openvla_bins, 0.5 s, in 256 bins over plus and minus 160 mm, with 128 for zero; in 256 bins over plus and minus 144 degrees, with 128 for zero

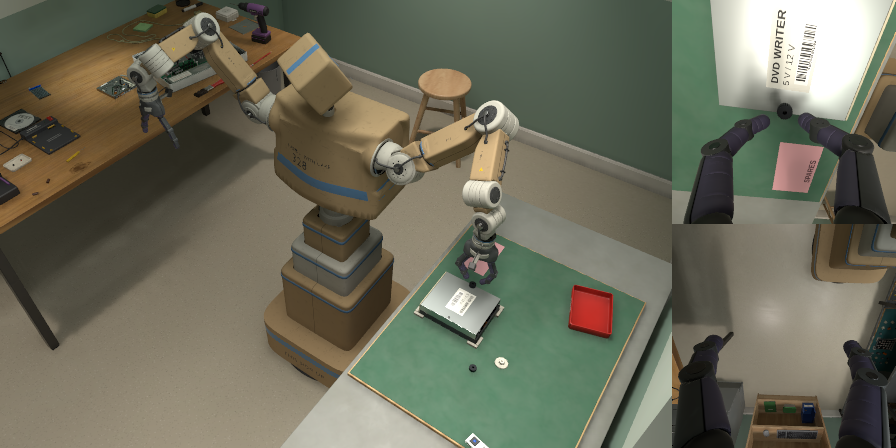R -564 -281 1890, 2 71 70, 81 40 -43, 126, tips 0 -74 146, 0 74 147. L 392 152 1664, 1 71 70, -90 -31 32, 30, tips 0 23 145, 0 -23 146. Base. Camera 1386, -2 -71 -70

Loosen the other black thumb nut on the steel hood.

128 128 128 128 128 128 255 128 128 128 128 128 128 128 139 139 128 128 128 60 128 128 128 128 128 128 128 128 128
